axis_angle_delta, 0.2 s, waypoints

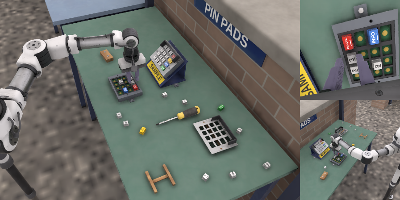R 721 346 49, 2 0 -100, -99 -17 -2, 26. Base. Camera 572 -576 913, 16 66 -73, 97 -23 1

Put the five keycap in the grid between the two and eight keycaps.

position: 3.7 -2.7 0.7; rotation: 0.00 0.00 1.00 1.0
base: 0.0 0.0 0.0
